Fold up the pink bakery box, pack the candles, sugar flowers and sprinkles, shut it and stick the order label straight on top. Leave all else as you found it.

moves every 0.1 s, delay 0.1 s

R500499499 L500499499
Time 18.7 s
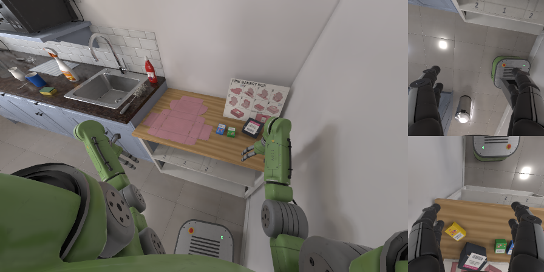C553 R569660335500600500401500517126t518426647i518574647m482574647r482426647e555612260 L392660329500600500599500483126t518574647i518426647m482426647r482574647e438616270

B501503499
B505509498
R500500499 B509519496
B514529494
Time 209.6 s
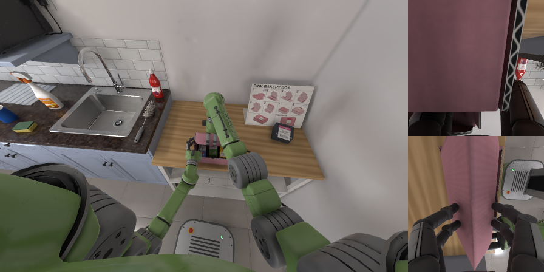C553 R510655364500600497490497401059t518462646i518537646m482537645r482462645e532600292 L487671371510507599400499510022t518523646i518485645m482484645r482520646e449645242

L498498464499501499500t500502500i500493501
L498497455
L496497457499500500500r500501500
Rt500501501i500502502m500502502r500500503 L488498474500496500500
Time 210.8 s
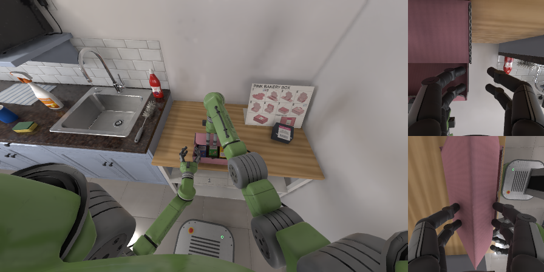C553 R510655365500600498490498401059t518463646i518538647m482538647r482463647e533600292 L479671353501509600400500501042t518529646i518471647m482471646r482529647e439642229

L469496512491488501500t500517500i500483500m500483500r500517500
L475493523483495502500t500514500i500485500m500485500r500516500
L481489530479500502500
L485488531479503502500r500505500
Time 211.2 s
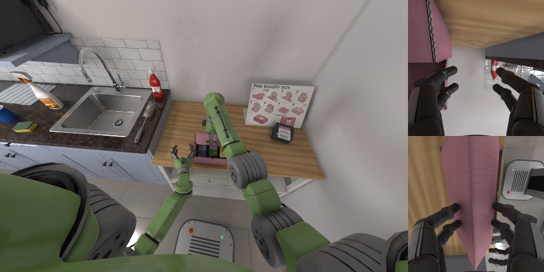C553 R510655365500600498490498401059t518463646i518538646m482538647r482463647e533600292 L466669362488528595401496489080t518549646i518452647m482452647r482548647e445641231

L488489532479504502500
L491490533478505502500
L495490537476508502500
L500492540476514504500
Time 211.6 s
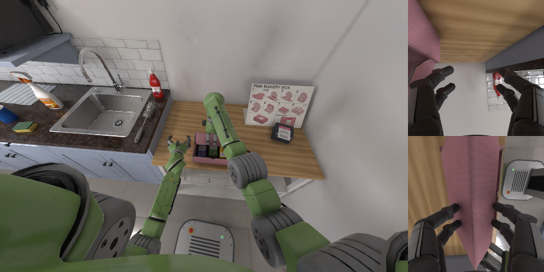C553 R510655365500600498490498401059t518463646i518538646m482538647r482463647e533600292 L461666374492552585400492496083t518549646i518451647m482451647r482550647e453640248

L509496538485523506500
L518500533495531507500
L525504529501535506500
L528504528502536506500
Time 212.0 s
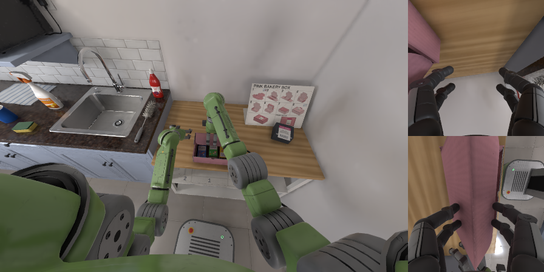C553 R510655364500600498490498401059t518463646i518538646m482538647r482463647e533600292 L466666389514566574407484532083t518549646i518451647m482450647r482550647e454637268

L529505528502536506500
R501501497501500500500 L529505529502536506500
R500505493505500500500 L529506529502536506500
R499509488509501499500 L530506528502536506500
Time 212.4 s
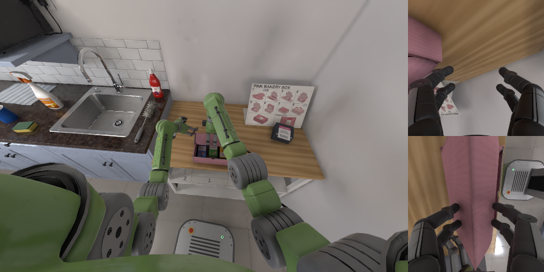C553 R510655364500600499490499400059t518463646i518538646m482537647r482463647e533602289 L479668402544566560437475573083t518549646i518451647m482450647r482550647e452631289

R499511486511501499500 L531506523502534506500
R500511487511500499500 L533506519502532506500
R500510488511500499500 L539508509501522504500
R500510488511500499500t500499501m500501500r500499500 L545511500500510502500
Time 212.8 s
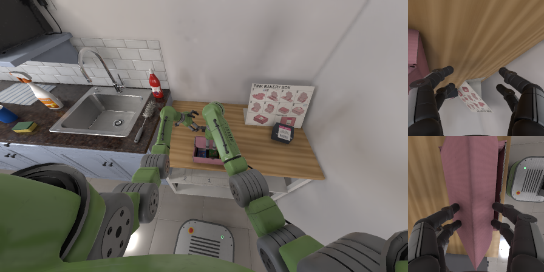C553 R510659360502599515490515402059t518463646i518538646m482537647r482463647e535612277 L492670411562569537479469593083t518549646i518451647m482450647r482550647e454617312

R500507491507500499500t500498501 L552515490
R500503495503500500500t500498501r500499500 L553514486
Rt500500501 L544512483
R501501499t500502501i500500501r500502501 L530509484500500500500
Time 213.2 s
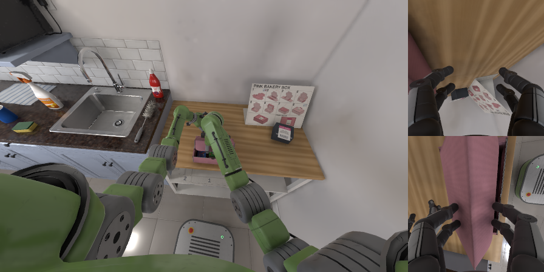C553 R509661358502597524490524403062t518460647i518538646m482538646r482460647e535616272 L512676408563570534484469594083t518549646i518451647m482450647r482550647e462618311

Rt500505500m500499501r500504501 L515505485
L505501486
L500499490
hold
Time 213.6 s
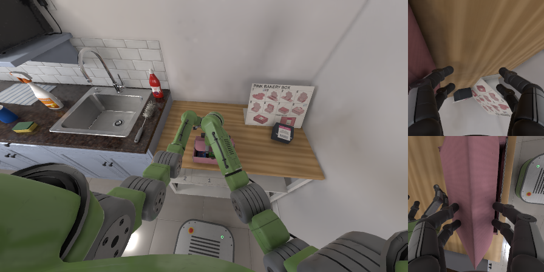C553 R509662358502597523490524403060t518463647i518539647m482539647r482463647e535616272 L518677402563570534484469594081t518549646i518452647m482450647r482550647e464622305

L500500497i500497499
Li500496499
hold
R500506495505500499500 Li500495499
R500512490510501498500 Li500494499
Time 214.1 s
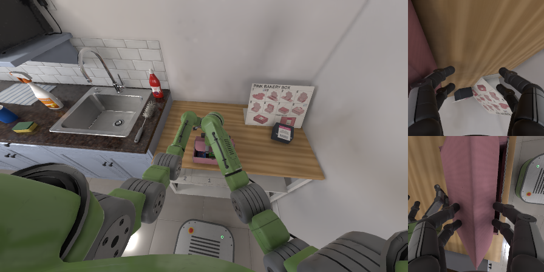C553 R509662358502597524490524404060t518463647i518539647m482539647r482463647e535617270 L518677402563570534484469594081t518549646i518453647m482450647r482550647e464622305

R500515489512501498500
R500515491512500499500t500498499i500499499m500498499r500499499 Li500494500
R500514493510500499500t500497498m500497498r500498498
R500513494508500499500i500498498m500496497r500498497
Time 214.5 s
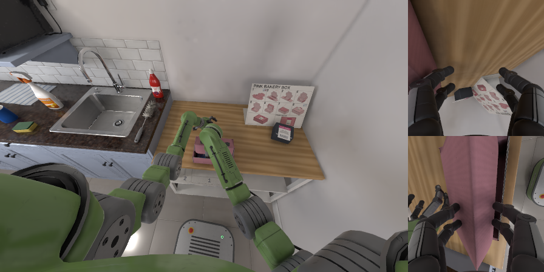C553 R509667355505592540490540409060t518462647i518538647m482538647r482462647e538625260 L518677402563570534484469594083t518549646i518451647m482450647r482550647e464622306

R500511496505500499500i500499500 Li500495499
R500510497502500500500t500501500m500498499
R500508497495500501500t501504501i500501501m500500501r500503502
R501506497488500502500
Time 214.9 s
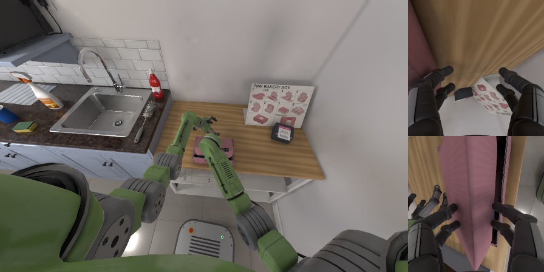C553 R509671354505589545490545412062t518460645i518537646m482537645r482460644e539627257 L518677402563570534484469594083t518549646i518450647m482450647r482550647e464622306

R501505499485500502500
R501506500484500502500
R501506500484500502500
R501505500484500502500
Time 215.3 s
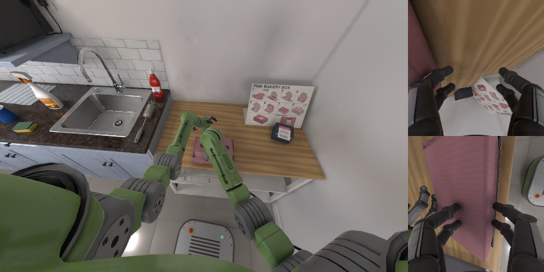C553 R509673353503596526489527404059t519464646i518538647m482538646r482462646e537621267 L518677402563570534484469594084t518549646i518450647m482450647r482550647e464622306

R501506500483500502500t499498501m500500501r500500501 Li500496499
R501506500482500502500t498497501
R501506501482500502500t499498500m500499502r500499501
R501506501483500502500
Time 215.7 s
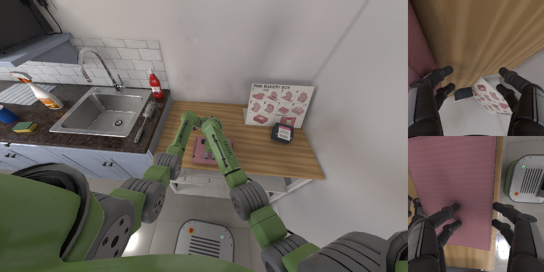C553 R509675353500600503489503401061t518462647i518538647m482538647r482463647e534614279 L518677402563570534484469594084t518549646i518450647m482450647r482550647e464622306

R501504499488500501500t501501500m500499500r500498501
hold
Rm500500499r500497501 Li500497499
Rr500496501
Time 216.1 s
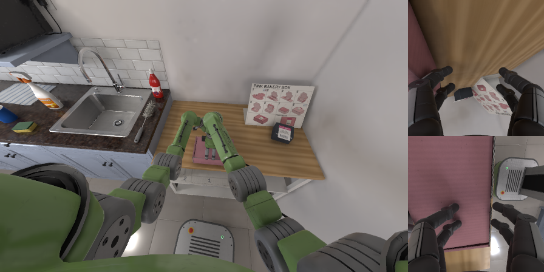C553 R509676353499599490489490401060t519462647i518538647m482537647r482462647e533610285 L518677402563570534484469594084t518549646i518449646m482450647r482550647e464622305

R501501498t500503500i500498500m500497500r500503500 Lt500498501i500501500m500502500r500498500
R501488497t500508500i500492500m500492500r500508500 L500501500t500492500i500507500m500508500r500493500
R503475495499502500500t500512500i500488500m500488500r500512500 L500500502t500489500i500513500m500512500r500488500
R510479483496514501500t500513500i500488500m500487500r500512500 L501499504t500491500i500512500m500512500r500488500
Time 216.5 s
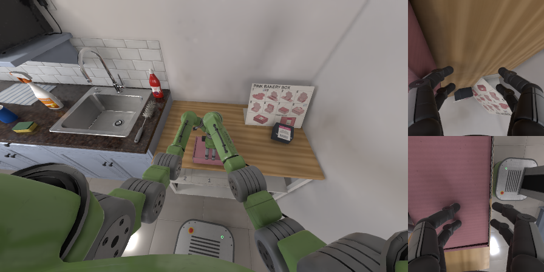C553 R509673352499599490489490401051t519467647i518534647m482533647r482466647e534608284 L518678402563570533484469594076t518545647i518453646m482454647r482546647e464622306

R521496469492529502500t500508500i500488500m500492500r500512500 L500495504t500494500i500512500m500512500r500488500
R531506464490538504500t500513496i500481495m500481494r500519495 L488482504t500491500i500512500m500512500r500488500
R539506468490540505500t500502500i500498500m500497500r500502500 L475466505t500489500i500512500m500512500r500488500
R546504477491540506500t500504499i500495499m500495499r500504499 L473465499494493503500t500488500i500512500m500512500r500488500
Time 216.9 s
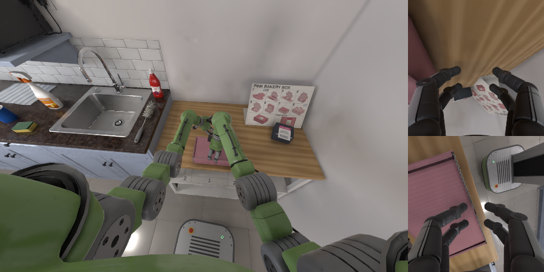C553 R518671340489598482451479415019t519482645i518517645m482517645r482483645e543608274 L514673405563570534484469594050t518534647i518468646m482469647r482532647e461620307

R551502485491540507500t500497502i500504502m500505502r500496502 L478474489486485507500t500488500i500512500m500511500r500488500
R554500492493539509500 L484485480480478510500t500490500i500505500m500505500r500494500
R556499497495539510500r500498501 L487491476476473511500t500495500i500505500m500505500r500495500
R556498502496539510500 L489494474472471509500t500497499i500504499m500505499r500495499
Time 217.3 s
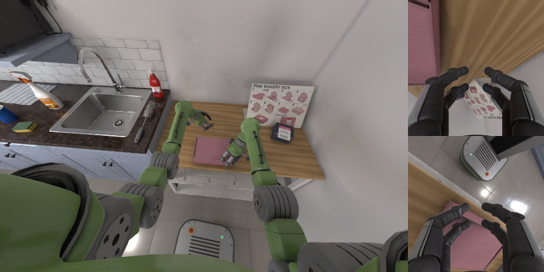C553 R539671336467593484417463458023t519480647i518519646m482519646r482481646e555607268 L505664400548582531464486592025t518520647i518479646m482480647r482520647e463619304

R555497505497539510500 L489495474471471505500t500490496i500517494m500517494r500482494
R554497507499539510500 L488495474471471500500t500499499i500502499m500502499r500497499
R552497509501539510500 L486496473471471496500t500501501i500497501m500497501r500504501
R551497511502539510500 L485496473472471492500m500492503r500509503
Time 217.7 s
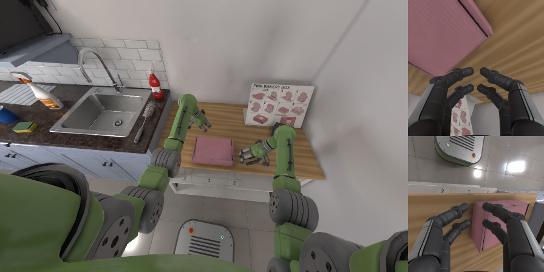C553 R561670339449586506415449509024t519480647i518520647m482520646r482480647e564607264 L499662389535593512430518569011t518515645i518488644m482489644r482510644e462612306

R550497513504539509500 L485497472473471488500i500496502
R550498515506539508500 L486497472474471485500
R548498516507539507500 L486497473477473484500
R547498518508540507500 L490498482485482488500
